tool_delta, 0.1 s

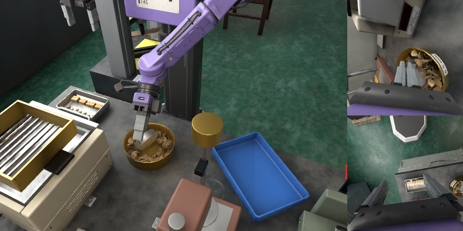R -325 421 893, 0 100 0, 91 0 -42, 94. L -117 598 522, -20 65 -73, 17 76 63, 6. Camera 668, -2 70 71, 100 3 0

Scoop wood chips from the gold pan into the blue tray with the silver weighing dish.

R500500500 L500499507471515501494
